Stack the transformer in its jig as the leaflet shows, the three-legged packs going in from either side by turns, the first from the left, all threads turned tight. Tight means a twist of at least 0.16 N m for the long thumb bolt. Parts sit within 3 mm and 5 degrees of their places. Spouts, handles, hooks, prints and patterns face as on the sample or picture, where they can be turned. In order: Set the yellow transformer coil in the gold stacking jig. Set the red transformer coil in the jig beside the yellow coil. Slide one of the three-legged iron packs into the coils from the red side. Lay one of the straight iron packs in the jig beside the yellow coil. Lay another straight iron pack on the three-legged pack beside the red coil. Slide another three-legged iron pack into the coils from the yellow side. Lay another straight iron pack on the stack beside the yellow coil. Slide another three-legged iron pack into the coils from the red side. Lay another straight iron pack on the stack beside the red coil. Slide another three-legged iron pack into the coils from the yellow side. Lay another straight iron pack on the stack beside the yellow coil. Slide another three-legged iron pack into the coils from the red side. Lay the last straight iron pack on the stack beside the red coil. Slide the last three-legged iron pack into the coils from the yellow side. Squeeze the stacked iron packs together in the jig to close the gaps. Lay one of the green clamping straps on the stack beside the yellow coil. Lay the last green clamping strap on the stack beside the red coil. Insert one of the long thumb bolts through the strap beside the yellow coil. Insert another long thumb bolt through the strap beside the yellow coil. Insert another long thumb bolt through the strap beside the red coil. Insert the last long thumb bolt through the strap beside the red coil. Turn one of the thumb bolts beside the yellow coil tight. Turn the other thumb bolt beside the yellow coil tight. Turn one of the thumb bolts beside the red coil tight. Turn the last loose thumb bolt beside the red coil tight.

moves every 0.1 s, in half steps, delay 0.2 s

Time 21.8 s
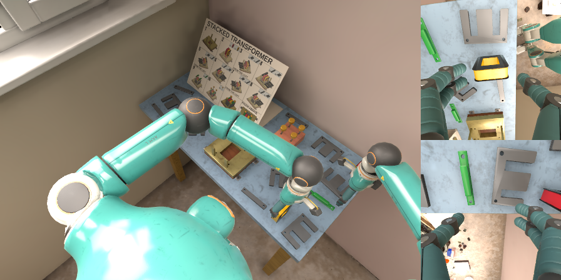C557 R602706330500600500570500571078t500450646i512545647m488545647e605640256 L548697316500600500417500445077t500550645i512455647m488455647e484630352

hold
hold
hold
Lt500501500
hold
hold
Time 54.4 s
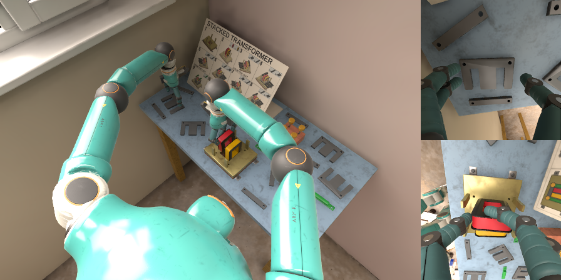C557 R502696381509600504563491577039t500464645i512499644m488541647e541636318 L449712446499600501547501412090t500554645i512447647m488447647e420640378

R498506496
R500508500496500504500i500500501m500476495
R502508502492500508500
R506510504491500510500
R506510506493500510500
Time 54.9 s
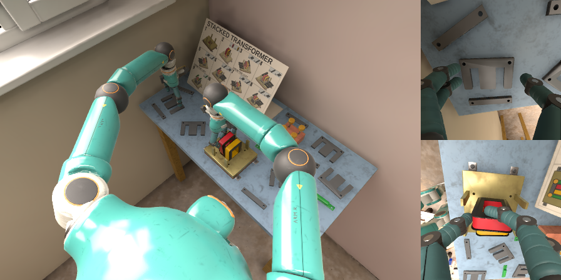C557 R502697380508600502563494577039t500465645i512499644m488541647e540637318 L449712446499600501547501412090t500554645i512447647m488447647e420640378

R506514504498500508500
R504518500502498508500
R506524500
R504530500502500502500t500513498m500481498
Rt500505499m500494500
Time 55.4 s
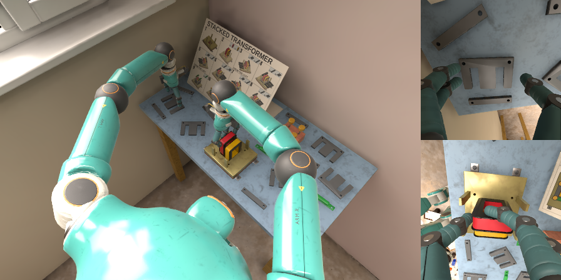C557 R504698380501600500563500578038t500465645i512499644m488541646e542638317 L449712446499600501547501412090t500554645i512447647m488447647e420640378

R502526504t500499500i500501500m500501501
R502518504t500498500i500503500m500502501
Rt500497500i500504500m500503500
Rt500497500i500506500m500504500
Rt500488500i500522501m500512500
